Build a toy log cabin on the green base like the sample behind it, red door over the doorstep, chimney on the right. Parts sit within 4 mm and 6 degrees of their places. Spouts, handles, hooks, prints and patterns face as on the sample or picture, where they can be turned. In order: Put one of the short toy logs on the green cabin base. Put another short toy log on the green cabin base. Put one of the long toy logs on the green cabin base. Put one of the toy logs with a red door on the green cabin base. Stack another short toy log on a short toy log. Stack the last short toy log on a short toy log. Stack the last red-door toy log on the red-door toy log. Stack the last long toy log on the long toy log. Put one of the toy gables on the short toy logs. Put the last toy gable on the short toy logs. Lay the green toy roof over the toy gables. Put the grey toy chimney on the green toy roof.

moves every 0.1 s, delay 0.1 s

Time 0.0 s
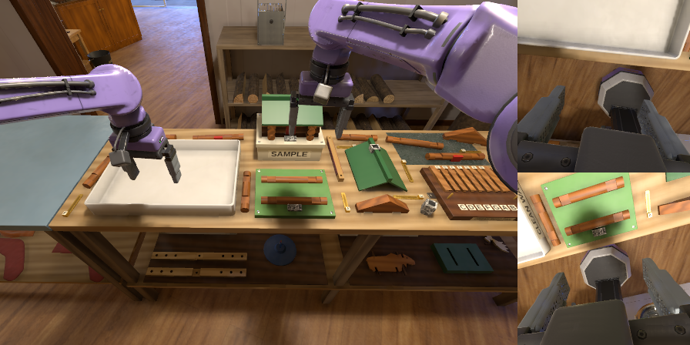C546 R537582363500600500600500491094e562521283 L444603347500600500600500491094e401527278

hold
R507498498500501500500
R518496495500502500500
R532493490500504500500
R543491484500505500500
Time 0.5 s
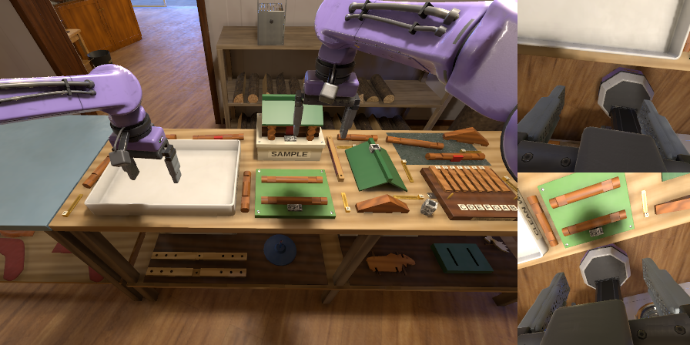C546 R543581361500600500599500489094e565519281 L444603347500600500600500491094e401527278

R550489479500506500500
R552488476500506500500
R551489474500506500500
R550489472499506500500
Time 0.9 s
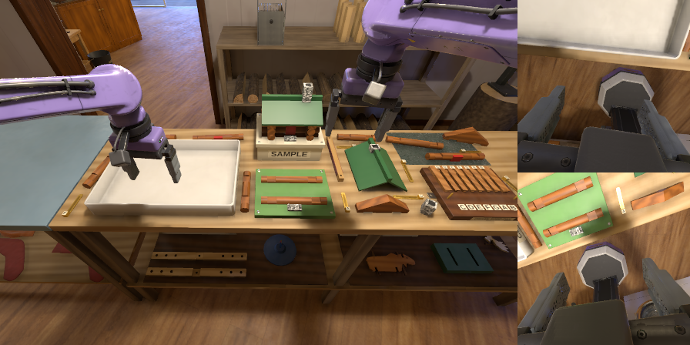C546 R560577354500600501598500482094e574512271 L444603347500600500600500491094e401527278

R549490470499506500500
R549490468499506500500
R547490466500506499500
R545490465500506499500
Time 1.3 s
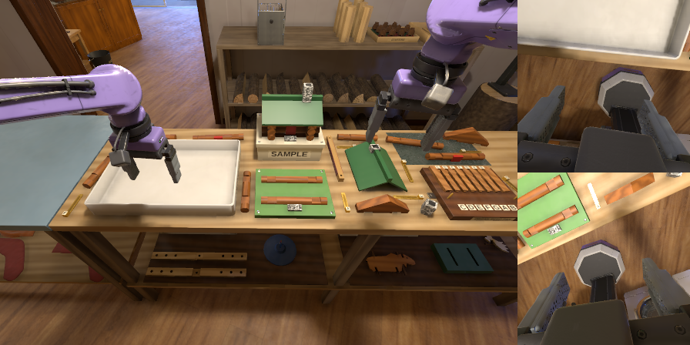C546 R578573343499600500597501474094e583507259 L444603347500600500600500491094e401527278

R538491468499505499500e520494469
R529494475e525500476
R519496484499502500500e524504485 L500500500
Re516504492
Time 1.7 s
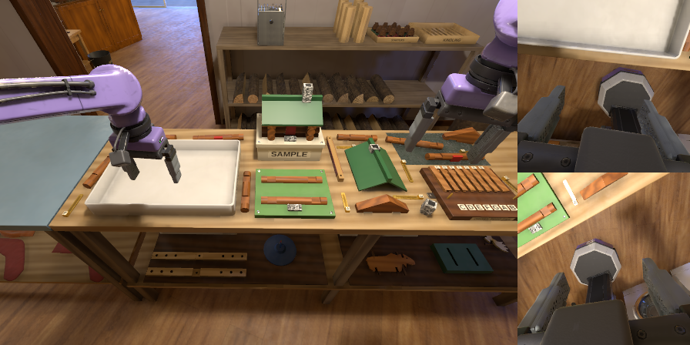C546 R590570333499600500595501469094e592506250 L444603347500600500600500491094e401527278

hold
hold
hold
hold
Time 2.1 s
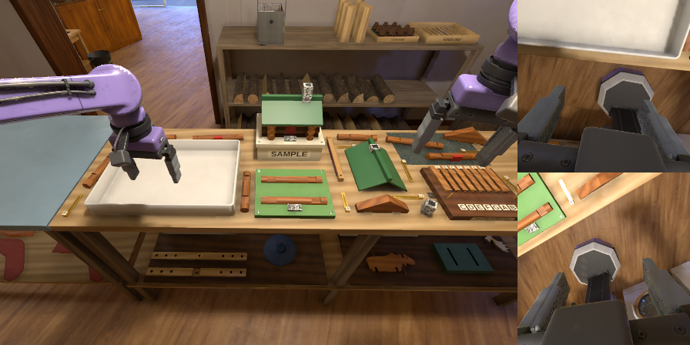C546 R590570333500600500595500469094e594507249 L444603347500600500600500491094e401527278

hold
L498501499499500500500
L491505498497501501500e502499501
L481510497493502502500e505497502
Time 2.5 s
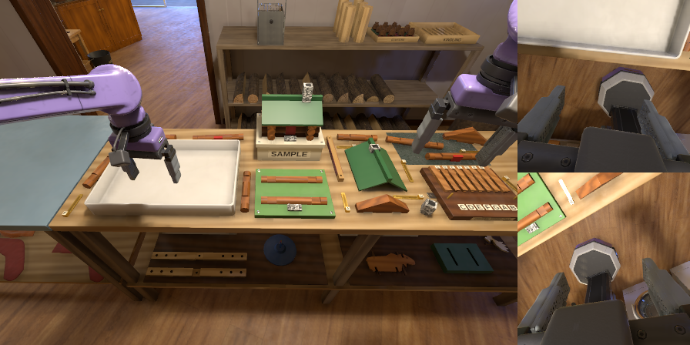C546 R590570333500600500595500469094e593507249 L443604347500600499600500491094e401527278

L470514495490503504500e508495504
L459516492487503504500e510494505
L449517488485503504500e512493505
L441515485483502502500e514493505
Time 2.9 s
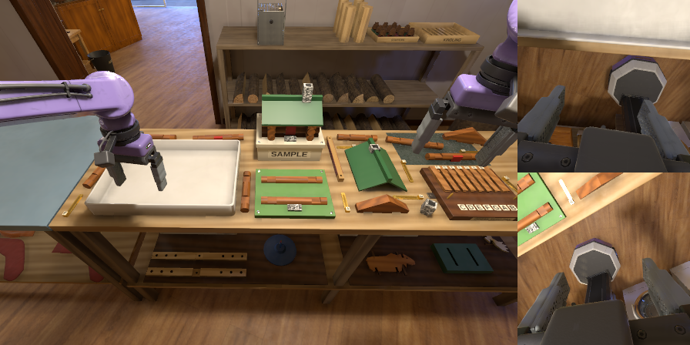C546 R590571333500600500595500469094e593507249 L430609344495599484599503487094e404526280

L434512483483501500500e514494506
L429509481485498496500e512496506
L426507480488495493500e510498506
L424506479493492491500e506500506
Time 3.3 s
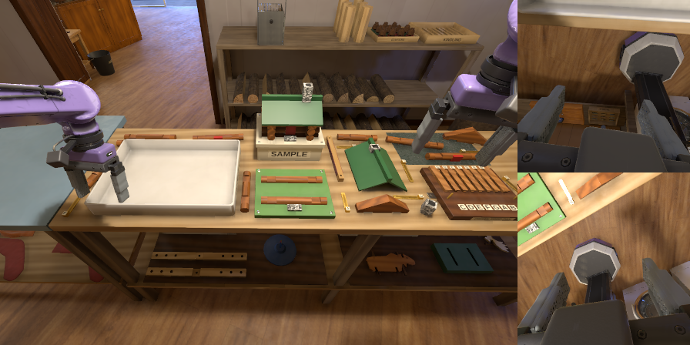C546 R590570333500600500595500469094e593507249 L405613338500594465599496489094e408524282

L422503480499489490500e502503506
L421501481505488491500e499505505
L419497482509488494500e497506505
L419491483512490498500e496506504
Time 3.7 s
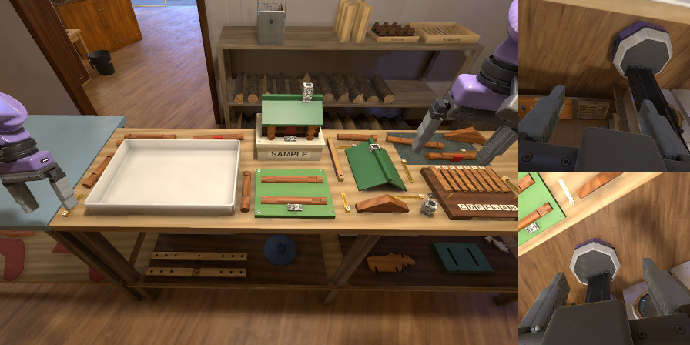C546 R590570333500600500595500469094e593507249 L377614330516594469599484502094e408525283

L420484483514492502500e496506503
L424478483515495506500e497505502
L431474484514497508500e498504502
L439471486513499510500e499502502
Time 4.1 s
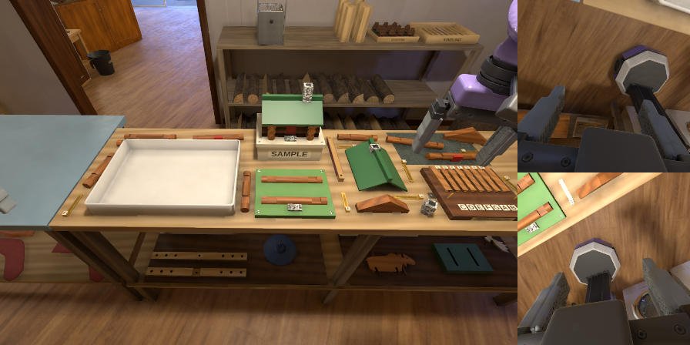C546 R590570333500600500595500469094e594507249 L349606324514598488599487507094e407528284

L449472488510501510500e499502502
L459475490508502510500e500502501
L471480493505502508500e500501501
L482487495503501506500e501500501
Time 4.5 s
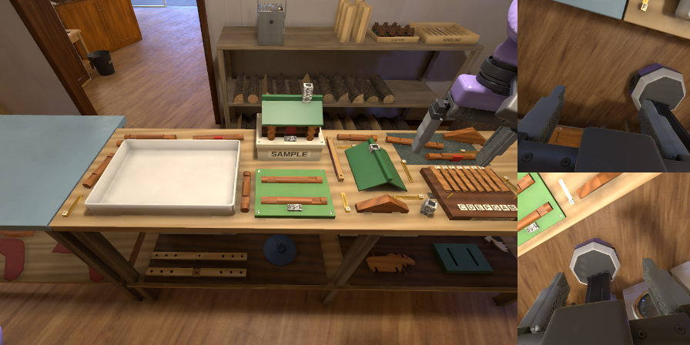C546 R590570333500600500595500469094e593507249 L333597320503600499600497505094e406528284

L491493498e501500501
L497498499501500501500
hold
hold
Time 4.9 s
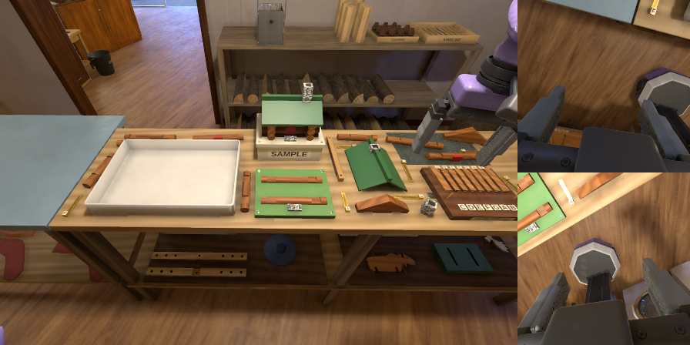C546 R590570333500600500595500469094e593507249 L331595320500600500600500504094e406528284

L500514499500500500460
L500528499500499500460
L501546499499499500460
L500556499500498500481
